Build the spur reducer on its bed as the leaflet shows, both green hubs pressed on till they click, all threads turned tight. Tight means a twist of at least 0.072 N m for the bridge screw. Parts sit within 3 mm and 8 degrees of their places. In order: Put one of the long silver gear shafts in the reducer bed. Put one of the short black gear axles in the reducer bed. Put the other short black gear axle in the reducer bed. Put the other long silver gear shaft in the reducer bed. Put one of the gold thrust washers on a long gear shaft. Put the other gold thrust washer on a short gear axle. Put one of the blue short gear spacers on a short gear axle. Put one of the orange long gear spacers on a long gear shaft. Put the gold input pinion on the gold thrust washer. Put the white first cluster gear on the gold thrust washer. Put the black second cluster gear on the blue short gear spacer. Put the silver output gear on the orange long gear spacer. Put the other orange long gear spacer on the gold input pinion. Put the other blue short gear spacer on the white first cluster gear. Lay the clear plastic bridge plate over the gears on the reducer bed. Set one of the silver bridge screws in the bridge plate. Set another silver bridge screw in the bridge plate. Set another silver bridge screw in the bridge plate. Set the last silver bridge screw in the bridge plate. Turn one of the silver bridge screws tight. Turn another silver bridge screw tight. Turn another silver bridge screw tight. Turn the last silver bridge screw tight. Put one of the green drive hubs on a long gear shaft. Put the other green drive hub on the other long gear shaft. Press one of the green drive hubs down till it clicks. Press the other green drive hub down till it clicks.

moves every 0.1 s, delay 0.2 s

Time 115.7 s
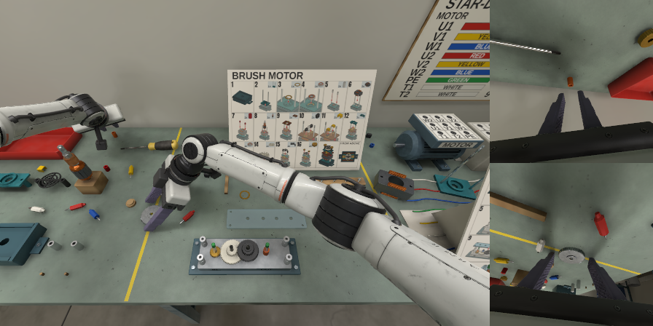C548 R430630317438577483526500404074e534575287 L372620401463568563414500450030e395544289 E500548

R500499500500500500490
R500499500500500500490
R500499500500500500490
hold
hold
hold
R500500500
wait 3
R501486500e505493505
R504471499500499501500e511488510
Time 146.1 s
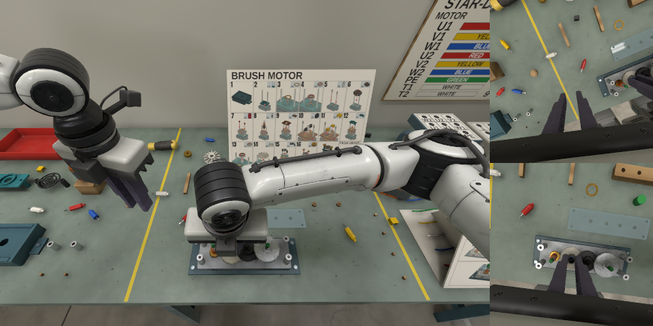C548 R488621291500599510600500500022e562557298 L440598306500600500597500475022e377513270 E500548

R501473501499508500540e499484504
R505461505495522500540
R511456510492536501524e511473504
R520464520492543503500e525475501
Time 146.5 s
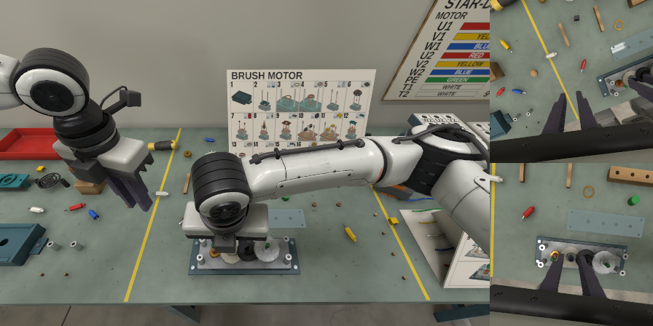C548 R488615291500600510600500495044e561553299 L440598306500600500597500475022e377513270 E500548

R527477530493544505500
R531492537493544506500
R532506539494544507500
R526522534495544507500
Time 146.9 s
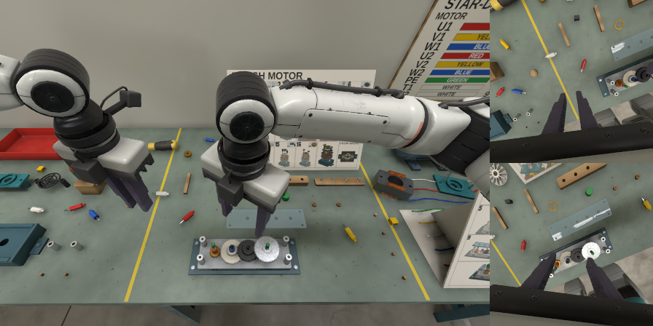C548 R496600300498600499579501439068e571545299 L440598306500600500597500475022e377513270 E500548

R518535525497542508500
R510537515499534506500
R504531507500525505500
R500518502500513503500
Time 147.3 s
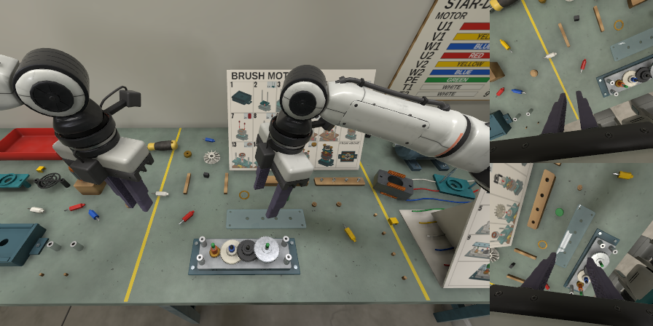C548 R507608314484599496523500403068e588553292 L440598306500600500597500475022e377513269 E500548

hold
R500500500
hold
R501501500
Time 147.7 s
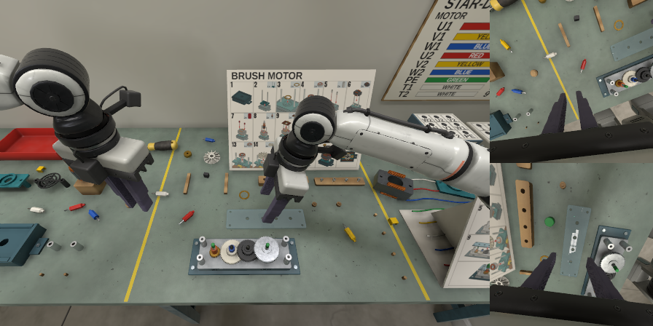C548 R508617316479598500500500400068e592559288 L440598306500600500597500475022e377513269 E500548

R502506499
R502512497
R502517497
R501521499
R500523500
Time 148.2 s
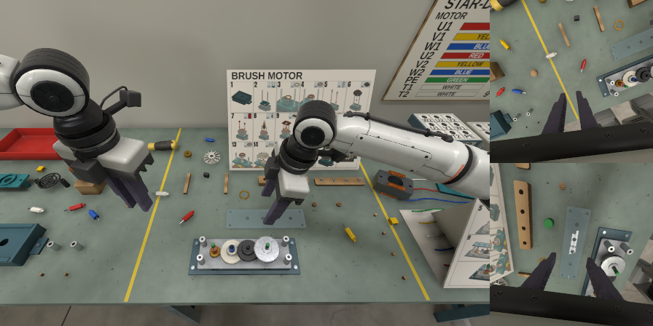C548 R509620315479598500501500400068e592560287 L440598306500600500597500475022e377513270 E500548

R499522500
R500516500
R500510500
hold
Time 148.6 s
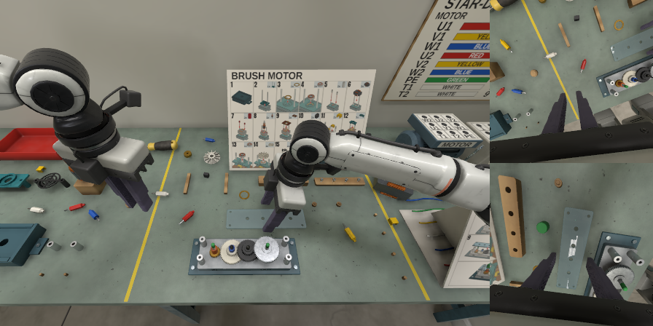C548 R509629315479598500501500400068e592564286 L440598306500600500597500475022e377513270 E500548

hold
R500500500500500500460
R500500500500500500460
R500500500500500500460
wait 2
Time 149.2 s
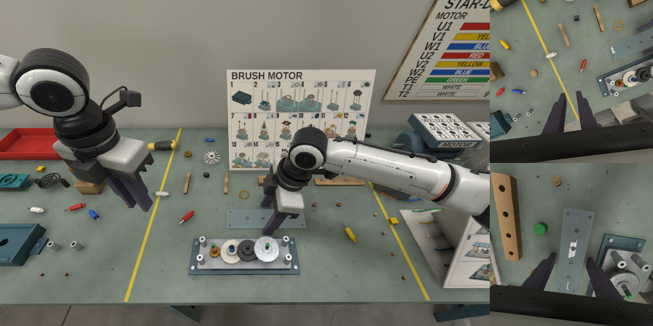C548 R509632315479598500501500400068e592565285 L440598306500600500597500475022e377513270 E500548

R500500500500500500460
R500500500500500500490
R500500500500500500490
R500500500500500500490
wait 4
R500488499500493500500
R500476499500484500500
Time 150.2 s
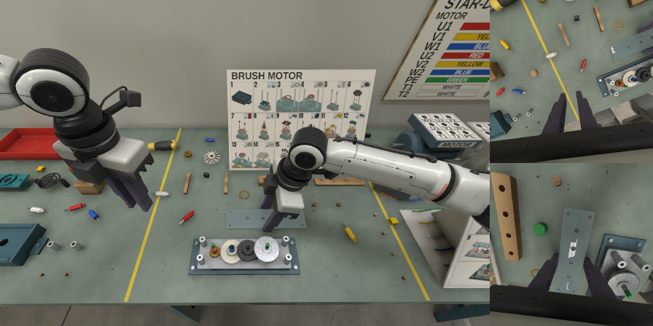C548 R509632315479598500501500400055e592565285 L440598306500600500597500475022e377513270 E500548

R501468499500471500500
R501464498500460500500
R500462497500455500500
R499462495500454500500
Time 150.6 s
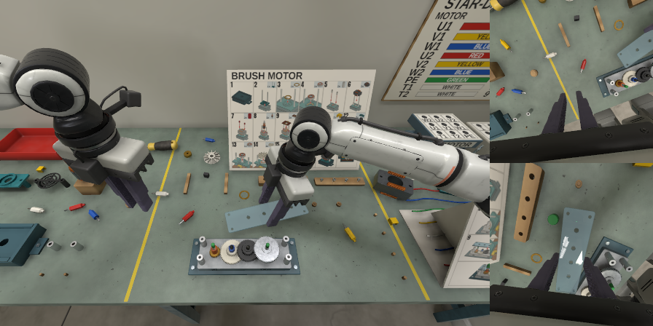C548 R509623315480598495526500403055e591561287 L440598306500600500597500475022e377513270 E500548

R499462494500454500500
R498463493500454500500e479475514
R495466489500453500500e479470513
R491469484500453499500e477463512
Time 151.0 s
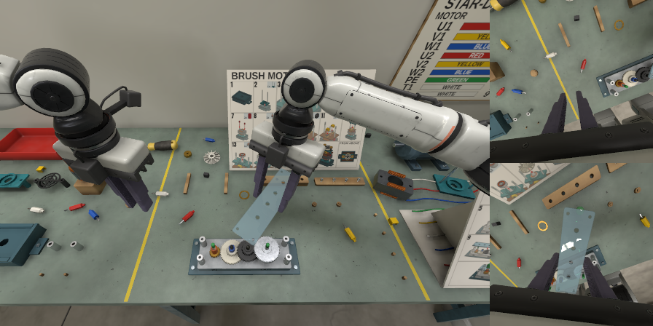C548 R509604312489598482586500450055e585552293 L440598306500600500597500475022e377513270 E500548

R487477478499454499500e476460510
R484487474499454500500e473468507 Le501499500
R481497472499454500500e472478505
R481505472499454500500e469485504
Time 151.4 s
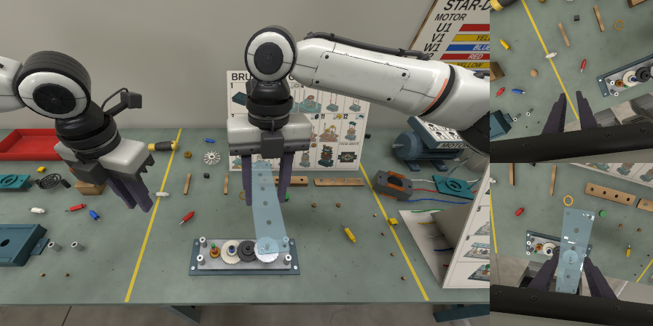C548 R504593304505598479598499519055e575537298 L440598306500600500597500475022e377513270 E500548

R484514477499454500500
R487524482500454500500
R491532488500455500500
R495534494500456500500
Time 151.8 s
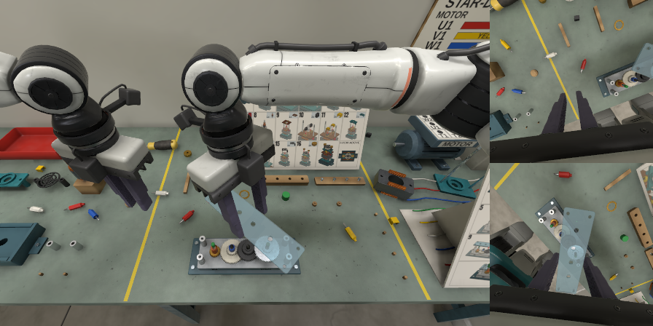C548 R497596293518597486562500578055e561530301 L440597306500600500597500475022e377512269 E500548

R498530499499464500500e490510501
R499523501500474500500
R499513501500486501500
hold
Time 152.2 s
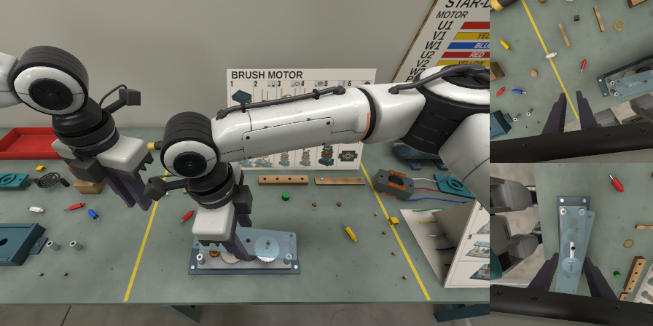C548 R495608291524597497512500599055e554536301 L440597306500600500597500475022e377512269 E500548

R500499500500500500500
hold
R500500500
R501501500500500501500
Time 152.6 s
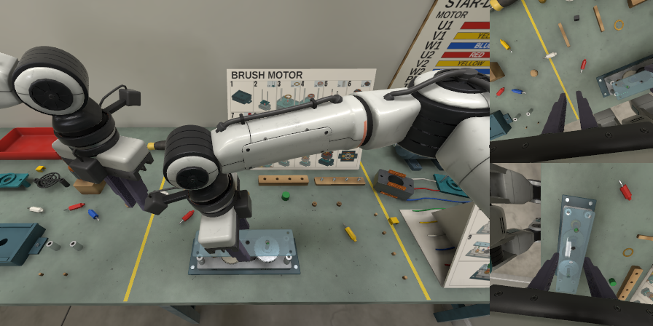C548 R495612291523597500499500600055e553537301 L440597306500600500597500475022e377512269 E500548

R501501500500500502500
R500503500500500502500
R500507500
R500509500
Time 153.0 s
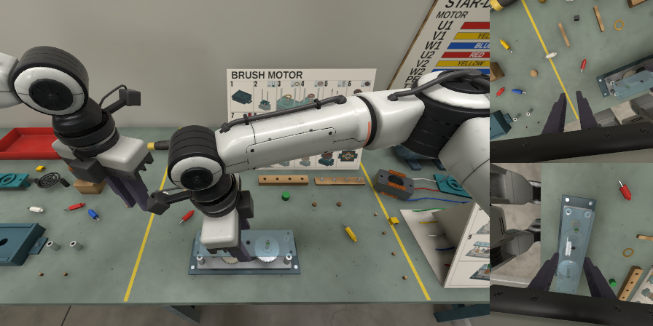C548 R495612291521598500499500600055e554537301 L440597306500600500597500475022e377512269 E500548

R500510500
R500510500
R500508500
R500504500
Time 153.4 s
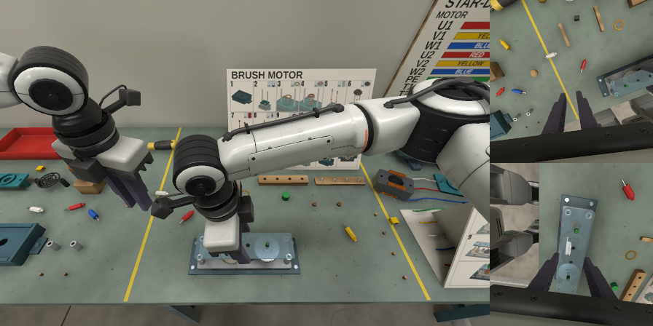C548 R495616291521598500499500600055e555540301 L440597306500600500597500475022e377512269 E500548

hold
hold
R500501500500500500511
hold
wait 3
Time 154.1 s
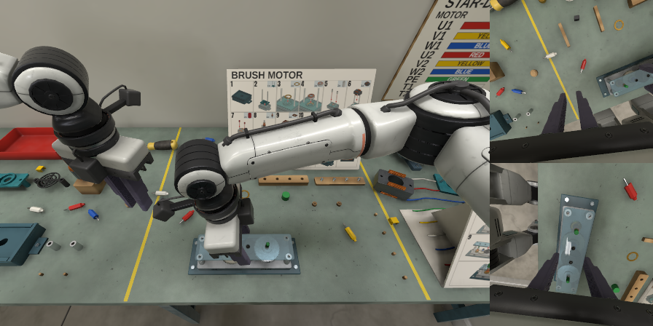C548 R495617291521598500499500600055e555541301 L440597306500600500597500475022e377512269 E500548

hold
R500493500
R500481500
R505477508500500501460
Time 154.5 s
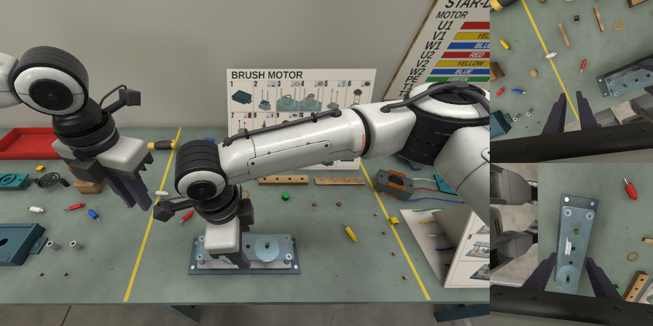C548 R495617291521598500499500600066e555541301 L440597306500600500597500475022e377512269 E500548

R515482521500500502460
R525491535500500503460
R532499546500500503500
R537505550500501503473e539499493
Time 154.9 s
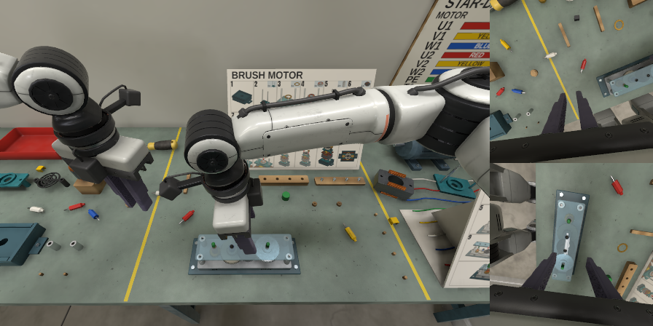C548 R498610295520598500499500600066e560537301 L440597306500600500597500475022e377512269 E500548

R542507549500500503500e538498491
R545507545501500504500
R548507542501500504500
R551506539501500503500
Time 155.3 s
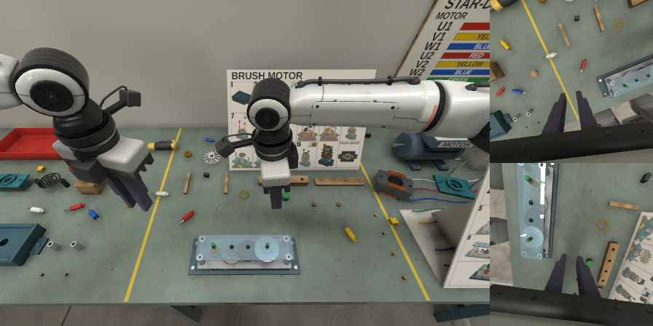C548 R516612319514599499499501600022e577537298 L440598306500600500597500475022e377513269 E500548

R553506535501500503500
R555507530501500504500
R557507526501500504500e530501481
R559506522500500503500
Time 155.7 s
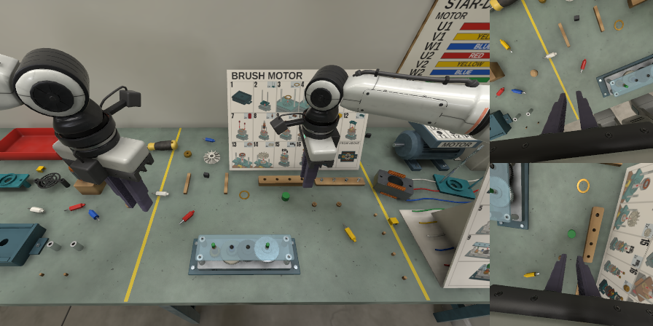C548 R536614333509600500500500600022e592539291 L440598306500600500597500475022e377513269 E500548

R560507519500500503500
R551511515501500503500
R537514510501500502500
R520513505
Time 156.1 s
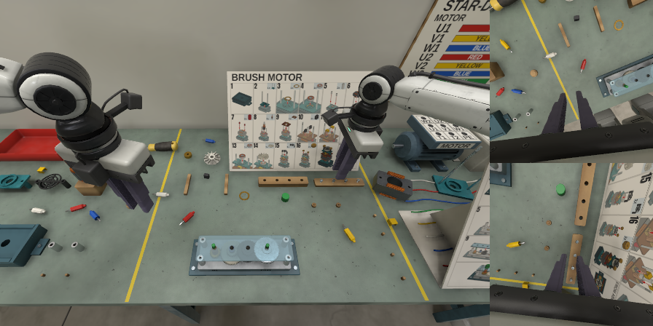C548 R562618344502600499500501600022e604541283 L440599306500600500597500475022e377513270 E500548

R507506503
hold
hold
hold
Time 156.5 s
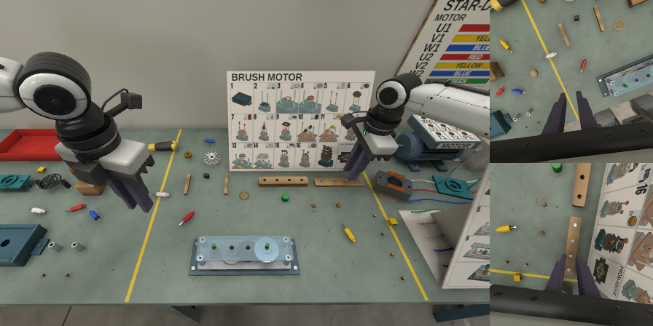C548 R573623346500600500500500600022e607543281 L440599306500600500597500475022e377513270 E500548

hold
R500506499
R500511499
R500513499
R500511500
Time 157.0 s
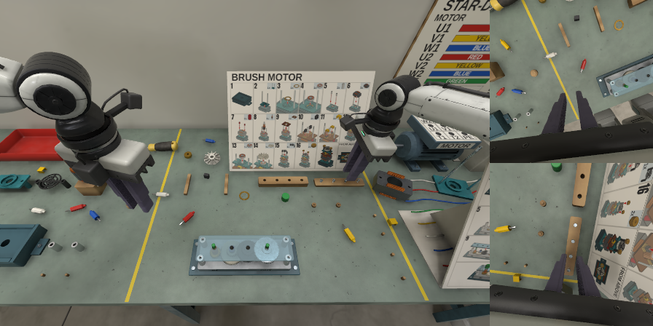C548 R573625346501600500500500600022e607544281 L440599306500600500597500475022e377513270 E500548

R500509500
R500507500
hold
hold
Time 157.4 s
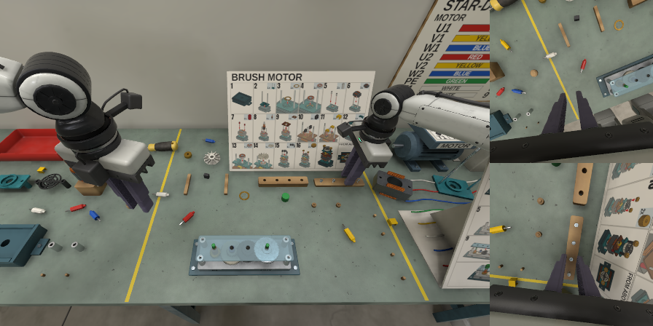C548 R573629346501600500500500600022e606546281 L440599306500600500597500475022e377513270 E500548

R500500500500500500478
hold
hold
hold
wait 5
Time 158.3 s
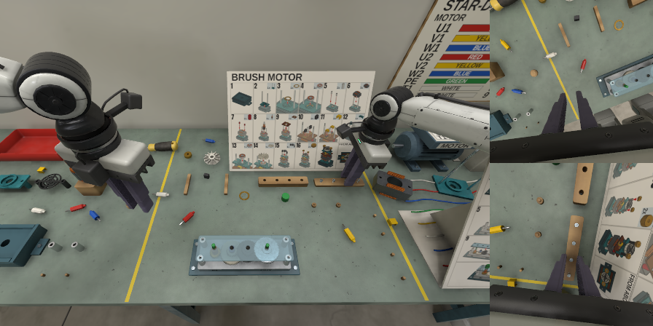C548 R573630346501600500500500600014e606546281 L440599306500600500597500475022e377513270 E500548

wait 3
R499487500e502491500
R498474498
R491467492
R483467484
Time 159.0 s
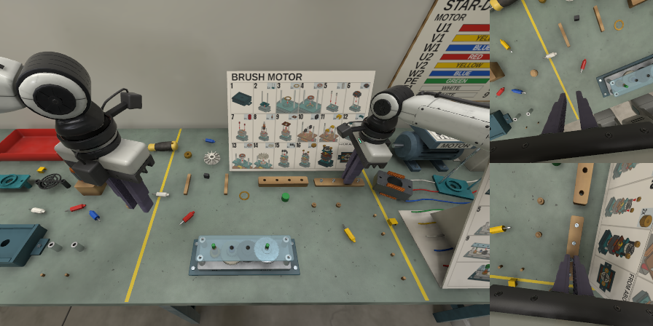C548 R573629346501600500500500600008e607545281 L440599306500600500597500475022e377513270 E500548

R473473475
R465482468
R460490463
R457495461e496495504
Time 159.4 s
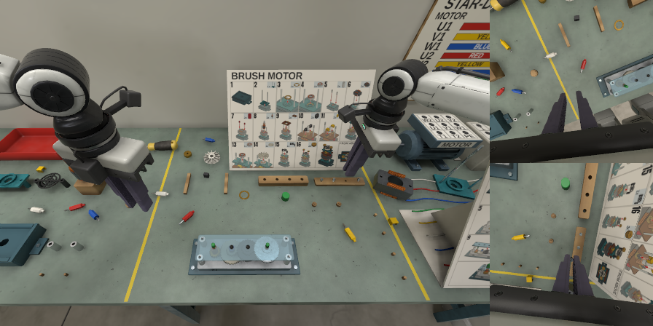C548 R565613339501600501500499600008e609539279 L440598306500600500597500475022e377513270 E500548

R456497460
R456498460
R457499459
R456499460
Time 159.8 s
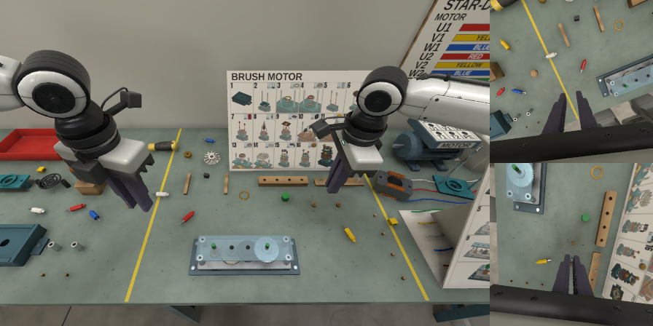C548 R547611323501600501500499600008e608537280 L440598306500600500597500475022e377513270 E500548

R456499460e475499519
R459501462
R470506472
R481511483
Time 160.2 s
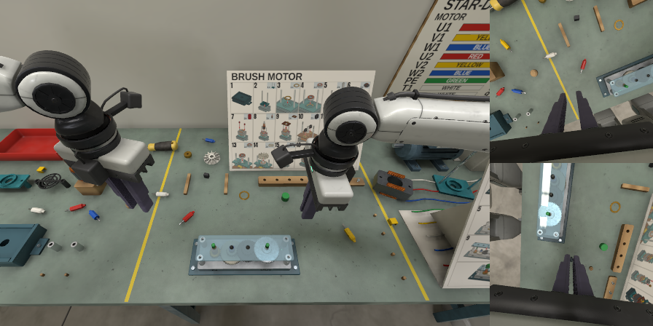C548 R528610305501600501500499600008e600537287 L440598306500600500597500475022e377513270 E500548

R491508492
R498503498
R500500500
hold
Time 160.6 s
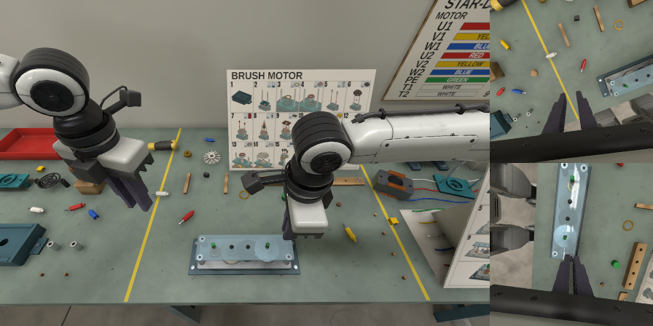C548 R518612296501600500500500600008e593539291 L440598306500600500597500475022e377512269 E500548

hold
R501503500
R501506500
R500507500
R500507501
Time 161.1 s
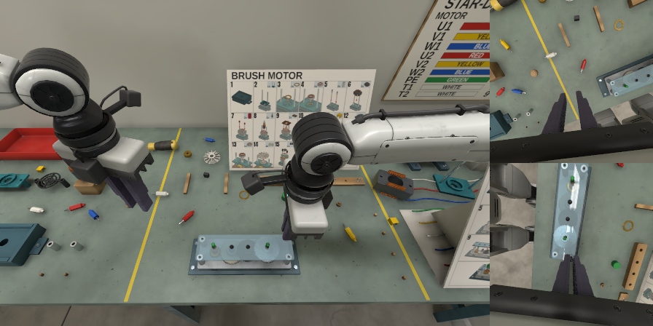C548 R519613296501600500500500600008e593539291 L440598306500600500597500475022e377512269 E500548

R500507500
R500507500
hold
hold
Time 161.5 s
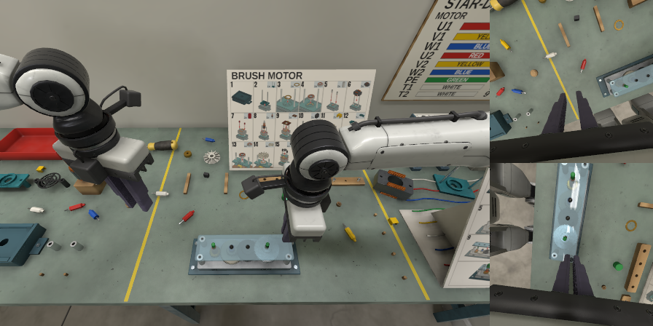C548 R519615296501600500500500600008e593541291 L440598306500600500597500475022e377512270 E500548

R500503501500500500510
hold
hold
hold
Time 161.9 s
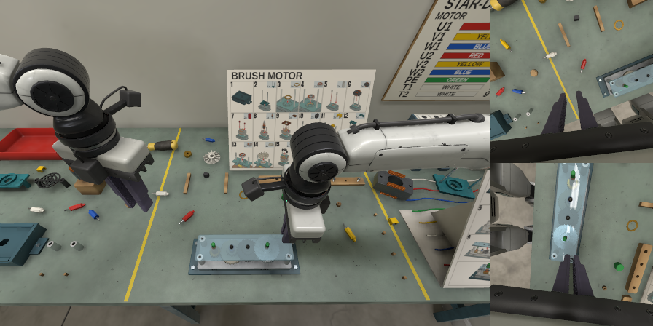C548 R519616296501600500500500600008e593541291 L440598306500600500597500475022e377513270 E500548

hold
hold
R501494501
R503486503
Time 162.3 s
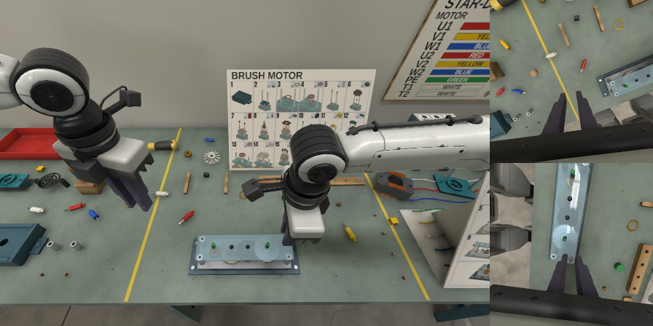C548 R519617296501600500500500600018e593542291 L440598306500600500597500475022e377512269 E500548

R513485510500502500504
R528491521500504500500
R539497530500505500500
R544502535500505500500e528497479
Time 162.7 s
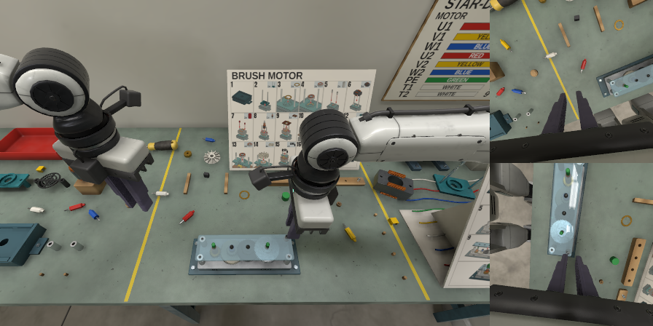C548 R521613298501600500501500600018e595539290 L440598306500600500597500475022e377512270 E500548

R545505536500505500500e523497481
R546506536500505500500
R546506536501505500500
R546505536501505499500
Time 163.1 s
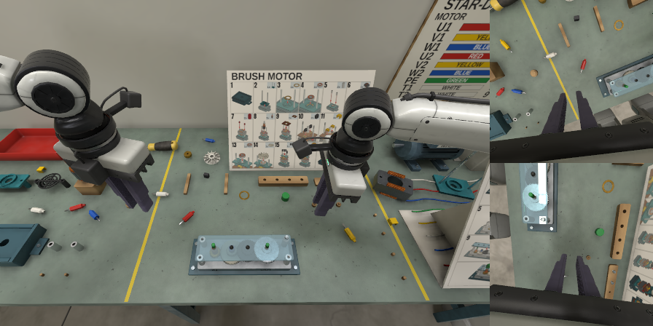C548 R540613313500600500509500600022e607538281 L440598306500600500597500475022e377513270 E500548

R545505536500505499500
R545505536500505500500
R545507535501505500500e501500499
R545508535501506499500e497500503
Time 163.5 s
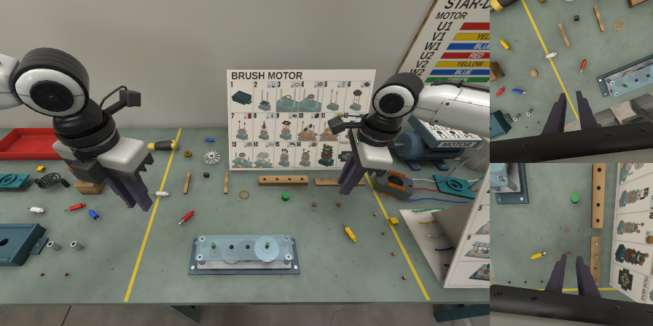C548 R562616331500600499517501598022e612539276 L440597306500600500597500475022e377512269 E500548

R537509530501505499500
R525513520501503499500
R513512511
R505506505501501500500
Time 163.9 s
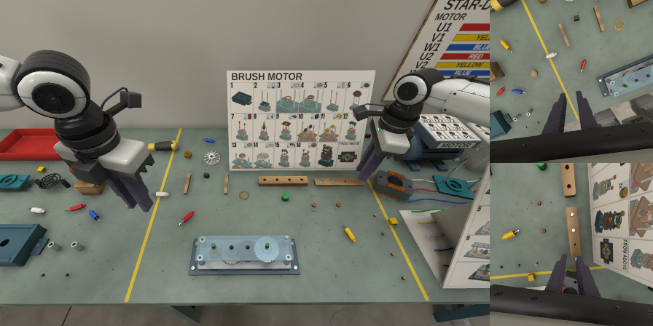C548 R580620344500600499525501597022e611541277 L440598306500600500597500475022e377513270 E500548

hold
R499500500
hold
hold
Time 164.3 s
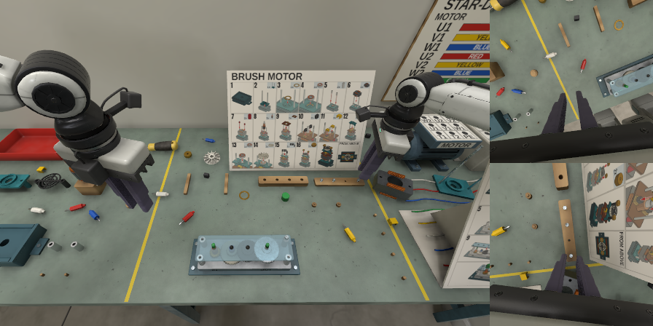C548 R582622346500600500526500597022e610542278 L440598306500600500597500475022e377513270 E500548

R500506500
R500511500
R500513500
R500512500
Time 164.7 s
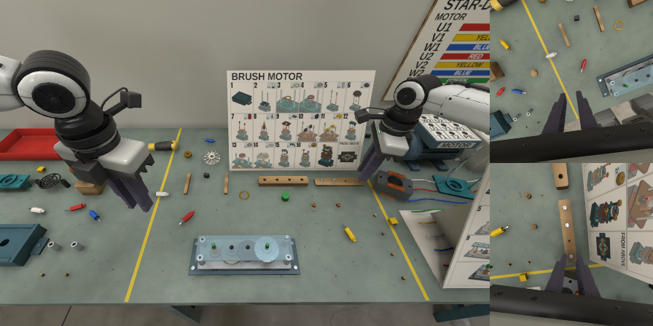C548 R582624346500600500526500597022e610543278 L440598306500600500597500475022e377513270 E500548

R500509500
R500507500
R500504500
hold
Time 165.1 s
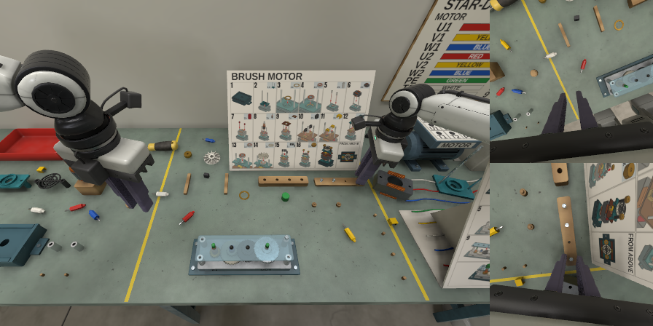C548 R582628346500600500526500597022e610545278 L440598306500600500597500475022e377513270 E500548

hold
R500500500500500500478
hold
hold
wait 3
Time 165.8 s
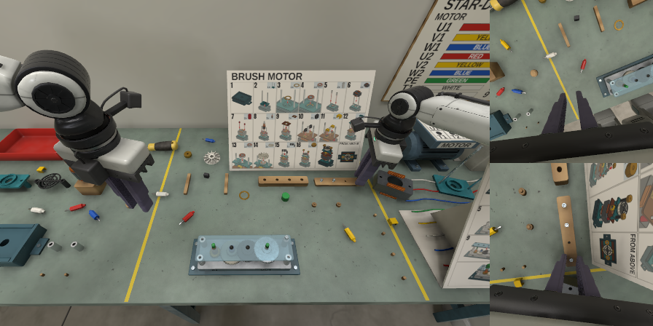C548 R582630346500600500526500597020e610545278 L440598306500600500597500475022e377513270 E500548

hold
hold
R500487500
R498474498
R491467492
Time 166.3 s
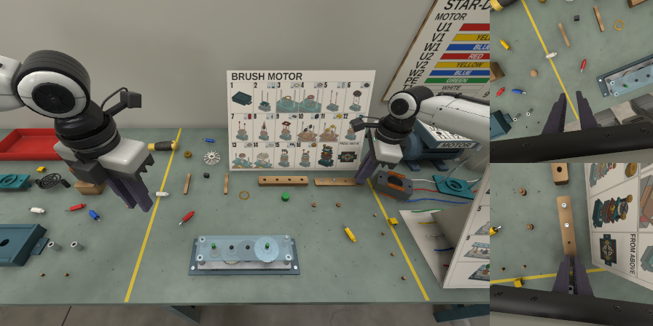C548 R582630346500600500526500597008e610545278 L440598306500600500597500475022e377513270 E500548

R483467484e507482495
R474473475e507485494
R466482467
R460490463
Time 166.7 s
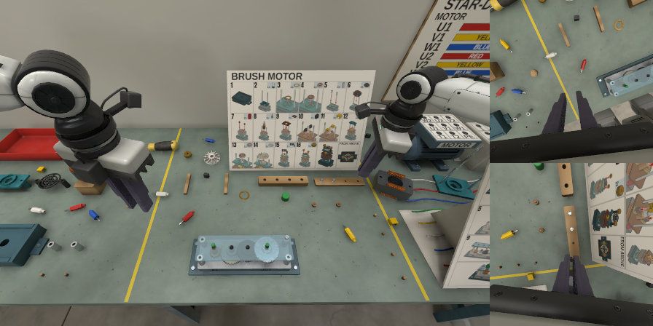C548 R580618344500600501526499597008e612539276 L440598306500600500597500475022e377513270 E500548

R457495460
R456498459
R456499459
R455499458e490499511
